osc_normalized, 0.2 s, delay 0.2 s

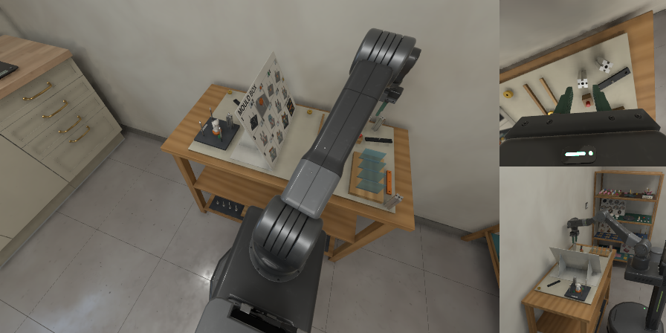R 750 -222 126, -1 0 -100, -27 -96 0, 38. Base. Camera -99 24 729, 53 20 -82, 35 -94 0

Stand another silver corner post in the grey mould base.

[0.000, 0.000, 0.000, 0.000, 0.000, 0.000, 0.31, 0.000, 0.000, 0.000]
